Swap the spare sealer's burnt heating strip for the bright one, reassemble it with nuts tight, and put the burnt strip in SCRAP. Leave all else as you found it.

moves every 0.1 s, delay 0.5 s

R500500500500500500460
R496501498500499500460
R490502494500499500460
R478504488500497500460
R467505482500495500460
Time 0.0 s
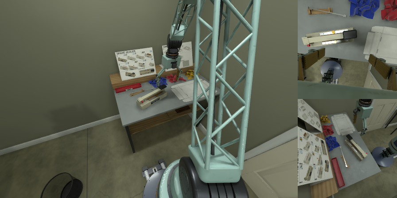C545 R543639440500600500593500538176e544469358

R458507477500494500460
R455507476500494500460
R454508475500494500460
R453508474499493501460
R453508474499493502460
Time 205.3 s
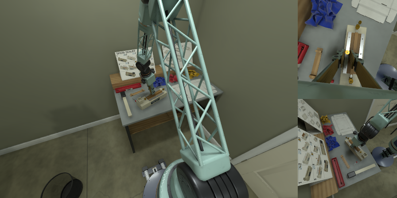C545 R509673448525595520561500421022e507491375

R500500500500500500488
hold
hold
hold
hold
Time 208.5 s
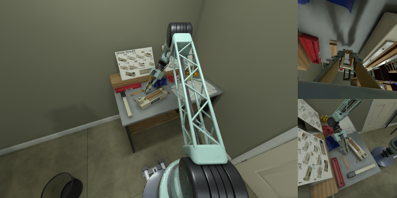C545 R496683466445572456562499421018e543545414

R501505500
hold
hold
hold
R500500500500500500510
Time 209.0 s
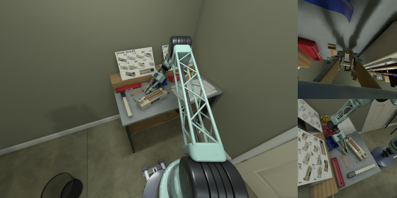C545 R496689467440564453561500421018e547557417

R500500500500500501508
hold
R500500500500500500500
hold
hold
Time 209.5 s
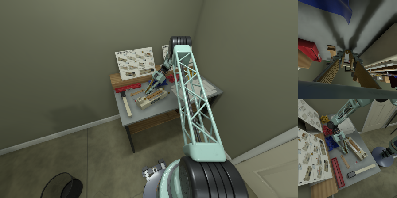C545 R496690467440565453561500421018e547557417

hold
R500500500502500498500
R499499500504500495503
R498497498507500490500
R498497498510500486500
R497496498513500483500
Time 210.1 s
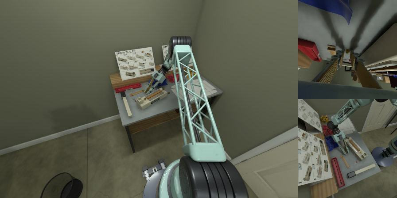C545 R496690467439564453561500421026e547557417

R497497498514500481500
R497497497514499480500
R497498498514499479500
R497498498514499479500
R496499497514499480500
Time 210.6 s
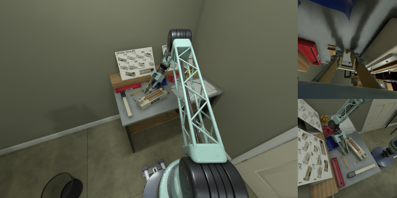C545 R496689466449577462561501420029e540539412

R496499497514500480500
R497500498514500480500
R496499498513499481500
R496500498512499483500
R497500499509500486500
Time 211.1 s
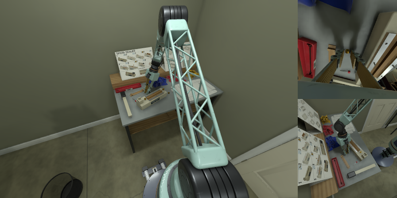C545 R494688465478596484561501421029e523518399

R498500499506500490500
R498500500504500494500
hold
R500500500
hold
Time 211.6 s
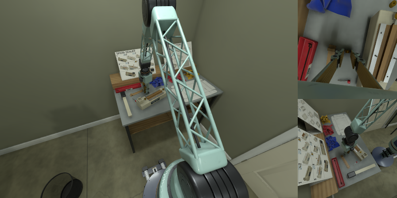C545 R493689464506600506561501421029e506510390

hold
R500501500
R501502501500499500500
R501502501
R501502501500499500500
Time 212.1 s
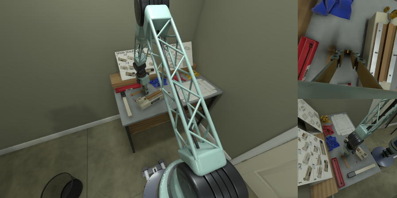C545 R492688464513599511561501421029e503509389

hold
hold
hold
R500500500500499500481
hold
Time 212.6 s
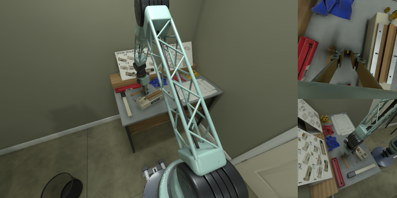C545 R493689464513599511562500422029e503510389

hold
hold
hold
hold
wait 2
R501499500499500501500
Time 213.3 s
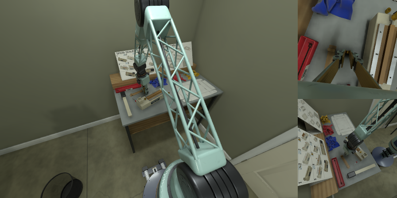C545 R493689464513599511563500422018e503510389

R501497501497500503500
R502496501493501508500
R503496502490501512500
R504498503488500516500
R503499503487500519500
R503500503486500520500
R502500503486500520500
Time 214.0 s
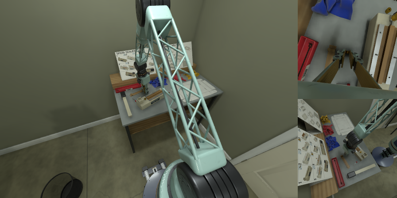C545 R493688464509599507562500422017e506510391

R502501503486500520500
R503501503486500519500
R504501503486501519500
R504502503486501519500
R503502502486501520500
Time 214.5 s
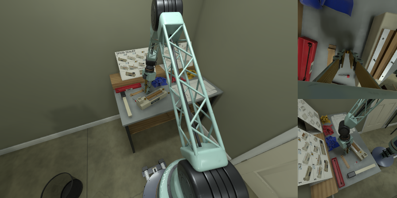C545 R494688465481597484563499422017e523519400

R503503502487501519500
R503504502489501516500
R502504501491500513500
R501504500494500508500
R501504500497501504500
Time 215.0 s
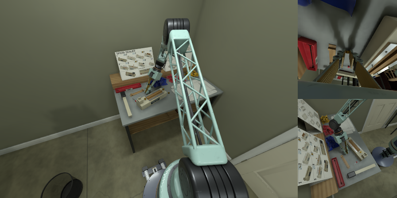C545 R496688467454580462563499422017e539540412

hold
hold
hold
R500500500500500500510
R500500500500500500509
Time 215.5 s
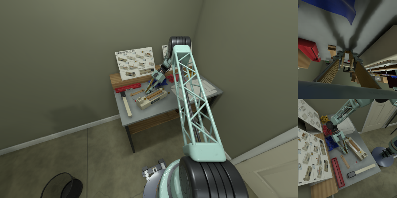C545 R497689467441565452563500422017e546558418

hold
hold
hold
hold
R500498500
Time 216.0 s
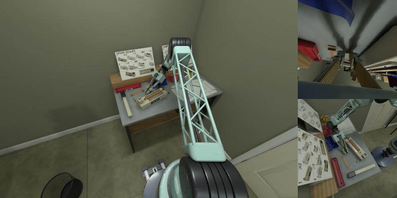C545 R497690467440564452562500422025e547558418

R500496500501500499503
R499493499502500497500
R499493499505500494500
R499494499508500490500
R498495499511499486500
R497497499513499483500
R498497499514500481500
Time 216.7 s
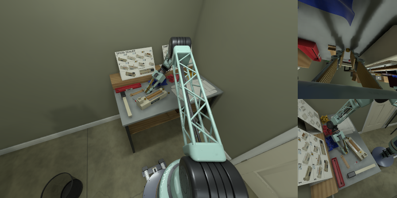C545 R497688467441565453562500422030e546555417

R498497498514500481500
R498497498514499481500
R498498498514499481500
R498497499514499481500
R498497499513500481500
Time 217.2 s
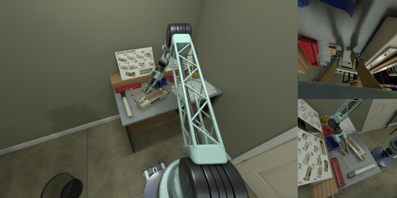C545 R496687467456583466562501422030e536533409

R497497499512500483500
R498498499509500487500
R498498500506499491500
R499500500503499495500
hold
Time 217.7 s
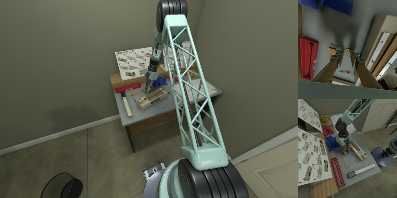C545 R495686466484598488562501422030e521514396

hold
hold
R500498500500496499500
R500496500500490499500
R500494500500482500500
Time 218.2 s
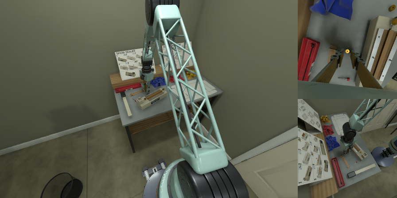C545 R494685465499600500563501422030e513509392

R501494501500475500500
R501496501500470500500
R500498501500468500500
R501499501500467500500
R501500500500467500500
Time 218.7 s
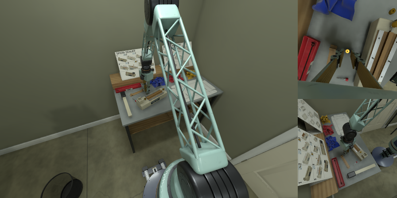C545 R494684465500600500571500429030e513508391

R501501500500467500500
R500502501500468500500
R500504501500469500500
R501506500500472500500
R501506500500479500500
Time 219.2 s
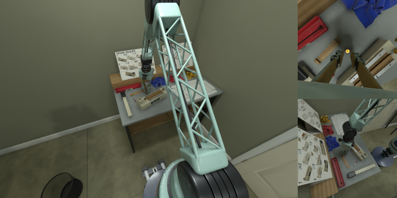C545 R495682466500600500598500480030e513508391

R500504501500486500500
hold
hold
R500500499500500500500
hold
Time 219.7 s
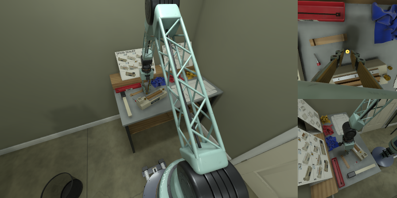C545 R495684466500600500593500536030e513509392

R500500500
hold
R500502500
R500505500
R500509500
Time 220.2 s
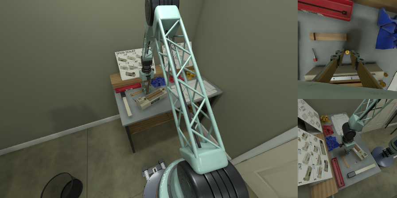C545 R495685466500600500590500544030e513510392

R500511500
R500509500
R500506500
hold
R500501500
hold
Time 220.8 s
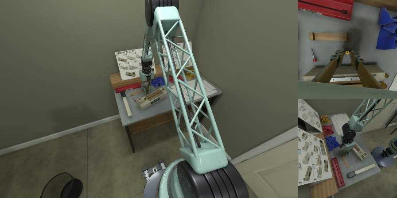C545 R495687466500600500590500544030e513512394

R500500500501500500480
hold
hold
hold
hold
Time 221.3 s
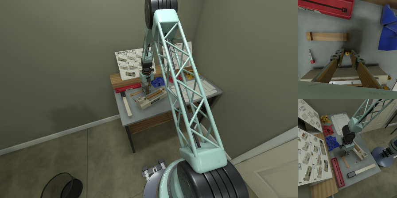C545 R495690466500600500590500544030e513513394

hold
hold
hold
R500496500
R500491500
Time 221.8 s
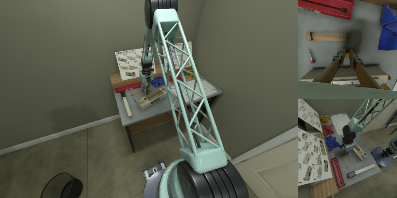C545 R495690466500600501590500544018e513513394

R500481500
R500472499499501500500
R502464498499504500500
R504462496499509500500
R507467493499517500500
R510474489499525499500
R513481488499531500500
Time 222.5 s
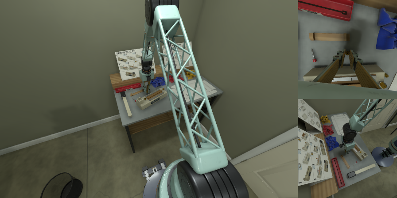C545 R495682466500600501590500544018e513508391

R514486486499534500500
R514493486499534500500
R513497486498534500500
R514500487499534500500
R514502486499534500500
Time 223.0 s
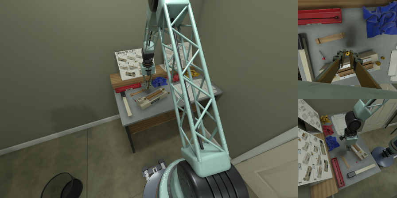C545 R499666461500600501600500508018e518495382

R513505487499532499500
R511507488499528499500
R508507492499521500500
R505506495499512500500
R502503498499505500500
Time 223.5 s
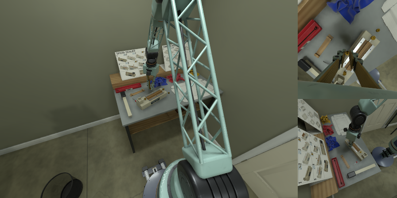C545 R507664454499600501584501446018e522490378

hold
hold
hold
hold
R500501500501500500500
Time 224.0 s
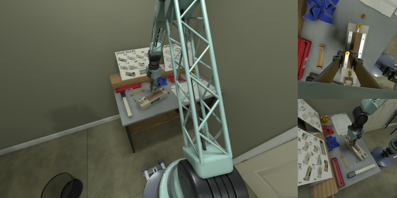C545 R511668450500600500561500421018e524490379

R500502500
R500504500
R500505500
R500505500
R500504500
R500504500
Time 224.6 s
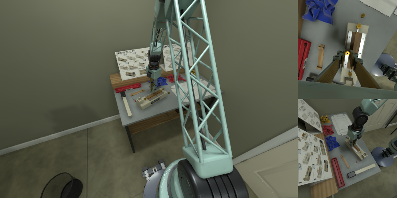C545 R511668450500600500561500421018e524490379

R500504500
R500503500
hold
hold
R500500500500500500510
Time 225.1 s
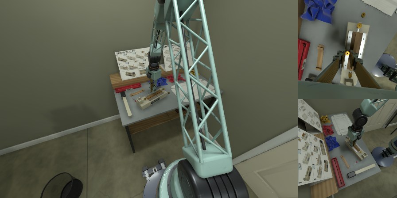C545 R511670450500600500561500421018e524491380

R500500500500500500504
hold
hold
hold
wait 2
R506501506
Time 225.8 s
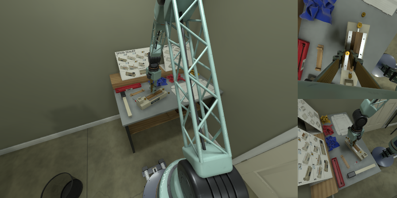C545 R511671450500600500561500421022e523492380

R508501510
R495501500
R480500486
R483500484
R498500492
R515500505
R523500516
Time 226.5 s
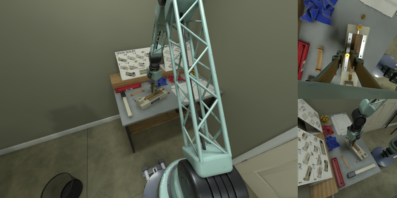C545 R513672452500600500561500421023e524493381

R517500515
R501500507
R485500494
R477500484
R483500484
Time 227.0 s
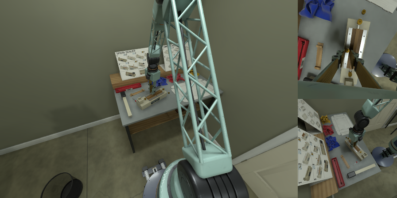C545 R511671450500600501561501421023e525492381

R498500492
R515500505
R523500516
R517500516
R502500508
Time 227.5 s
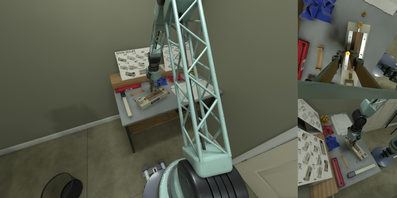C545 R508671449500600500561500421022e521491380

R485500495
R477501484
R483500484
R498500492
R515500505
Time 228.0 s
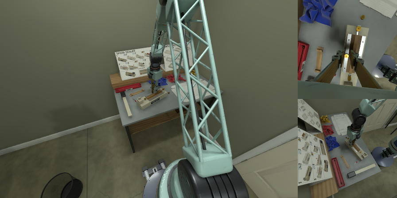C545 R514671453499600500561500421022e526493382

R523500516
R517500516
R502500508
R485500495
R477500484
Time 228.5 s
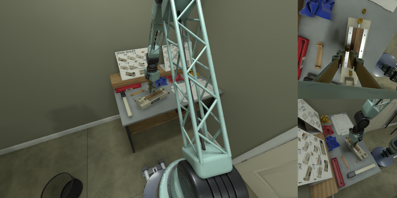C545 R509671448500600501561501421023e523491380

R483500484
R498500492
R515500505
R523500516
R517501516
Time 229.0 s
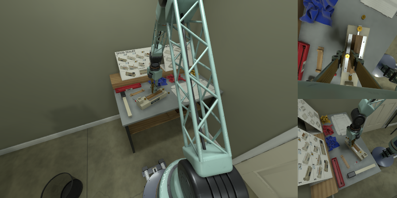C545 R510672450499600500561500421023e522492380

R502500508
R485500495
R477500484
R483500484
R498499492
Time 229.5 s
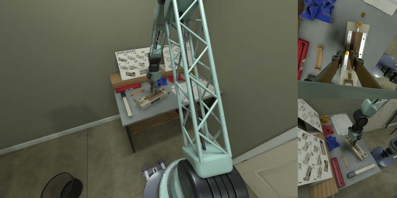C545 R513671451500600500561500421023e525493382

R515500505
R523500516
R517501516
R502500508
R485500495
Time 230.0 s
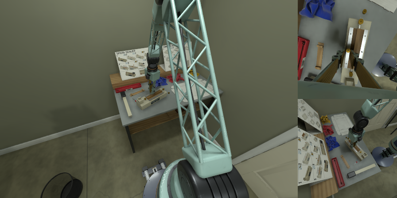C545 R508672447500600501561500421022e521491379

R478500485
R489500490
R505500501
R509500505
hold
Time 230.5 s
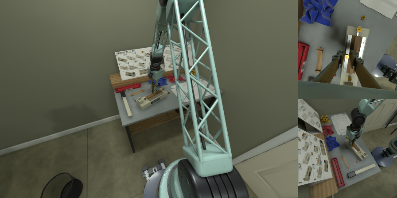C545 R513672452500600500561500421023e524493381

hold
R501500500
hold
hold
R505500506
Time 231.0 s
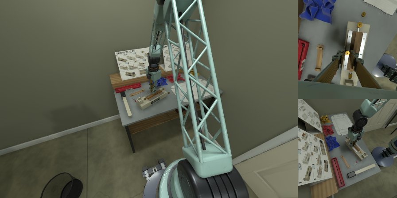C545 R511672450500600500561500421022e523492381

R507500510
R495500500
R480500486
R483500484
R498500492
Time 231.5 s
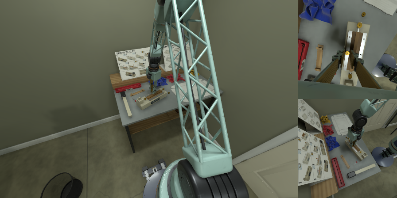C545 R512671451500600500561500421022e524492381

R515500505
R523500516
R517500516
R502500507
R485500494
